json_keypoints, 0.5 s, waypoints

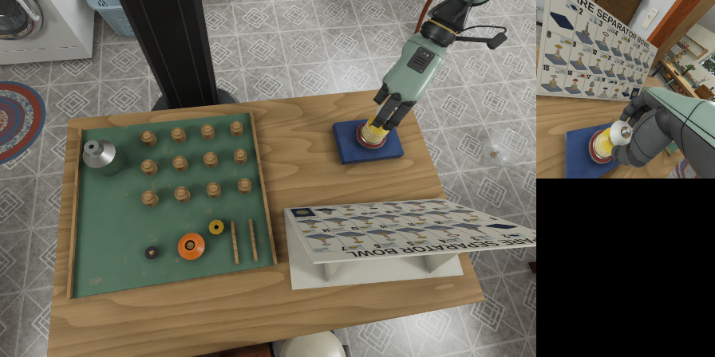R 496 543 152, 0 -1 -100, 72 -70 1, 49, tips 20 21 149, 32 89 150, 8 89 150, -13 52 67. Base. Camera 821 172 707, -34 11 -94, 15 99 6
{"arm": {"points": [496.2, 544.4, 272.4, 471.4, 567.2, 152.2, 520.7, 519.1, 152.7], "thumb": [19.9, 21.0, 148.8], "index": [31.5, 89.1, 150.3], "middle": [7.8, 89.1, 149.7], "ring": [-13.3, 51.5, 67.3]}, "base": [0.0, 0.0, 0.000]}

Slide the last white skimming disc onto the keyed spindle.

{"arm": {"points": [496.3, 543.9, 249.1, 476.5, 562.4, 129.0, 515.9, 524.3, 129.2], "thumb": [20.9, 36.9, 146.5], "index": [30.5, 80.8, 149.1], "middle": [7.8, 80.9, 147.8], "ring": [-13.3, 51.5, 67.2]}, "base": [0.3, 0.0, 0.000]}
